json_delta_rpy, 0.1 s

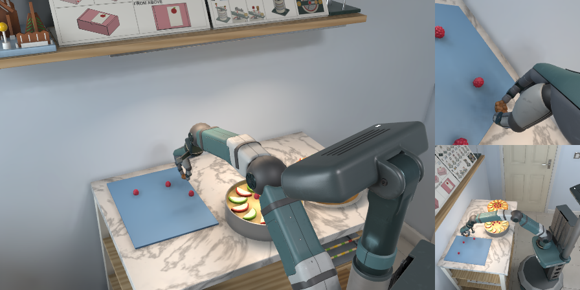R 749 -212 51, -2 -9 -100, 98 -19 -1, 10, tips 15 29 124, 16 64 125, 6 44 71. Base. Camera -200 635 894, 59 -63 -50, -72 -69 1

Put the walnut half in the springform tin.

{"arm": {"position": {"x": -24.8, "y": -5.6, "z": 9.0}, "rotation": {"roll": -1.6, "pitch": 2.3, "yaw": 2.4}, "grip": 0.08}}
